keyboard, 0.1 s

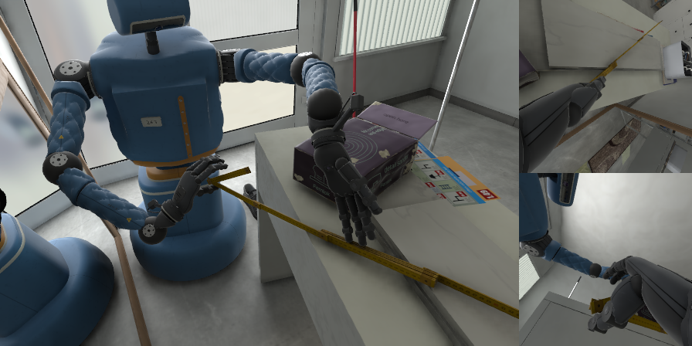R -133 524 761, 76 13 64, 18 -98 -1, 78, tips 17 -1 124, 28 94 125, 6 94 125, -17 94 121. L 118 385 438, -43 23 -87, -63 -77 11, 27, tips 58 -103 74, 33 -140 101, 6 -152 101, -22 -145 97. Camera 1264, -1 57 82, 100 2 0

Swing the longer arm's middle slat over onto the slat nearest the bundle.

L> x1
